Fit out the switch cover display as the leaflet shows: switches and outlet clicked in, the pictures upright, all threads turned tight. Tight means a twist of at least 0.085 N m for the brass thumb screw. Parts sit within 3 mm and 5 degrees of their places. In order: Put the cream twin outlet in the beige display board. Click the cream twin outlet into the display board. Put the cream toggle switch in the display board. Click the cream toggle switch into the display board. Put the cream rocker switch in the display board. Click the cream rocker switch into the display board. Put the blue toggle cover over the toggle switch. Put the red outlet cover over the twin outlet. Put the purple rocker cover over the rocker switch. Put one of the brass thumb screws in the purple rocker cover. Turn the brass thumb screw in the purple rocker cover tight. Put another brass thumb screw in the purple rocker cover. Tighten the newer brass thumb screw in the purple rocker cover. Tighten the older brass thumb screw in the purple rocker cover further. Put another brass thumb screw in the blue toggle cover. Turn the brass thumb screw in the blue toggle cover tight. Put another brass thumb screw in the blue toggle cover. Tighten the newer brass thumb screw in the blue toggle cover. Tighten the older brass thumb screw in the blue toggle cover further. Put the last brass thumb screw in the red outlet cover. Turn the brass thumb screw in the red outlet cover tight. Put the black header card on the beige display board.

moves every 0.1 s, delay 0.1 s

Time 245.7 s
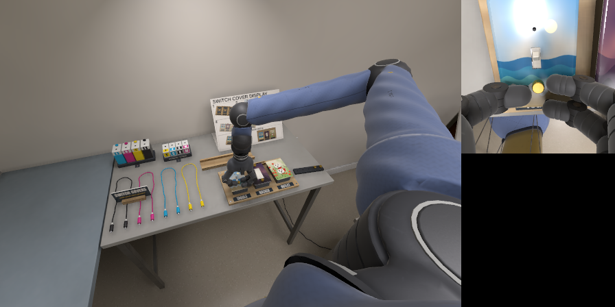C544 R509682386500600500597500526013t500481658i515518660m485516659e609560385 E468543

R502498501501454500500
R502499500500454500500
R502498500500461500500t500505500i500495500m500495500e504497498
R501499500500478500500
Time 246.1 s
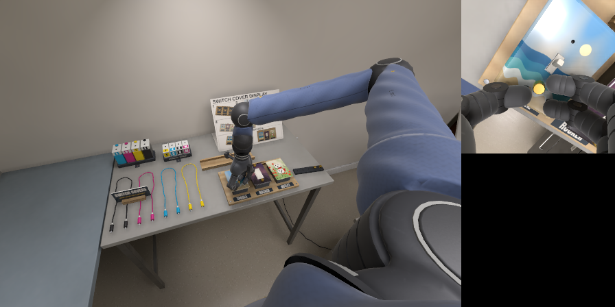C544 R509682387500600500558500581013t500482658i515517660m485517660e610560384 E468543

Ri500495500m500495500
Rt500499500i500499500m500495500
Rm500495500
Rt500499500i500498499m500500499
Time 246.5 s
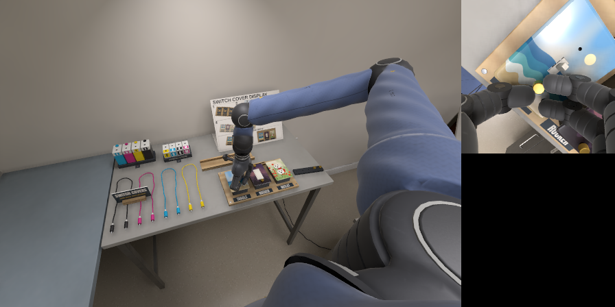C544 R510683387500600500548500588005t500485659i515514661m485511660e610559384 E468543

Rt500503498i500496498m500499498
Rt500506497i500495497m500499498
R499498498501507500500t500503499i500497499m500499500
R499498497500525500500i500497499
R498498496500540500500
